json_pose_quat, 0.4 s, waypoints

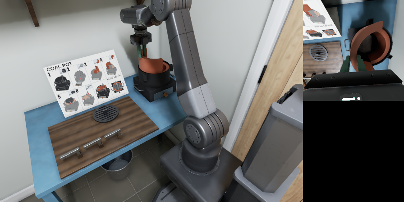R 640 -135 1040, 4 -1 -100, -8 -100 1, 21. Base. Camera -175 407 1473, 63 -46 -62, -61 -79 -3
{"arm": {"position": [0.640, -0.135, 1.040], "rotation": [0.004, 0.999, -0.042, 0.018], "gripper": 0.021}, "base": [0.000, 0.000, 0.000]}

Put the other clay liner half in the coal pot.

{"arm": {"position": [0.643, -0.131, 1.004], "rotation": [0.008, 0.999, -0.042, 0.002], "gripper": 0.000}}
